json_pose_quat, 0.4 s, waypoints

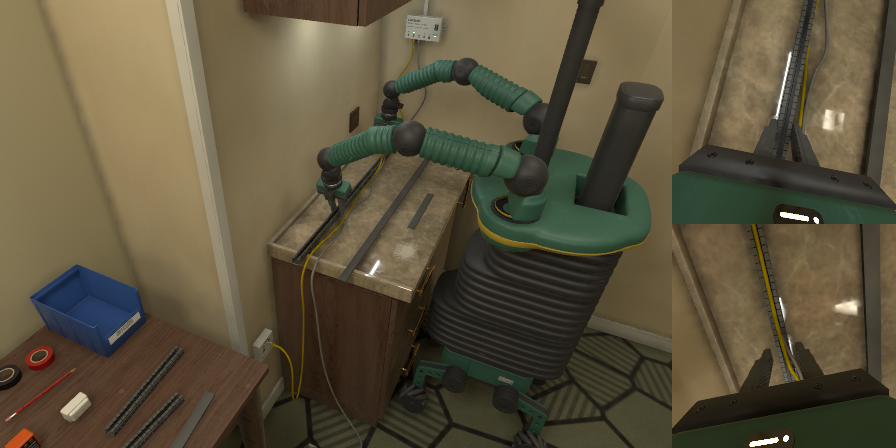R 634 -358 100, 3 0 -100, -100 -1 -3, 40. L 636 110 72, 1 -33 -94, -100 0 -1, 24. Base. Camera 77 1329 999, 34 -73 -60, -90 -43 1
{"right": {"position": [0.634, -0.358, 0.100], "rotation": [0.010, -0.711, 0.703, -0.012], "gripper": 0.040}, "left": {"position": [0.636, 0.110, 0.072], "rotation": [0.115, 0.694, -0.699, 0.125], "gripper": 0.024}, "base": [0.000, 0.000, 0.000]}

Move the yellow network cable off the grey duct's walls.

{"right": {"position": [0.634, -0.359, 0.076], "rotation": [0.012, -0.712, 0.702, -0.010]}, "left": {"position": [0.635, 0.111, 0.073], "rotation": [0.115, 0.693, -0.701, 0.124], "gripper": 0.015}, "base": [0.000, 0.001, 0.000]}
